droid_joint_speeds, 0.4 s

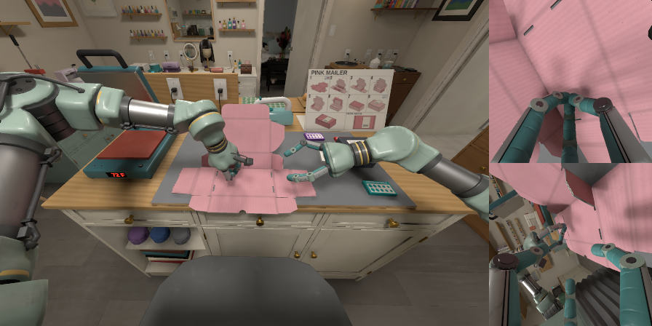R joints 68 62 -60 115 -74 59 -13, 460 -134 982, 14 88 -46, -74 -22 -64, 74, tips 0 -45 147, 38 22 146, -39 23 146. L joints 111 27 -109 110 -109 72 -116, 509 48 913, 25 -21 -94, -97 -4 -25, 0, tips 0 4 145, 5 -4 146, -5 -5 146. Torso joints 265. Base. Head 1 41. Camera 110 0 1308, 75 1 -66, 2 -100 0

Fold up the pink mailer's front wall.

[-0.11, 0.09, -0.17, 0.58, -0.21, -0.38, 0.71, 0.48, 0.000, 0.000, 0.000, 0.000, 0.000, 0.000, 0.000, 0.000, 0.000, -0.13, -0.12, 0.07, -0.61, 0.53, 0.21, -0.74, 1.00, 0.000, 0.060, 0.045, 0.070, -0.042, 0.078, -0.071, -0.044, 0.078, 0.001, 0.000, 0.000, 0.000, 0.00, 0.00]
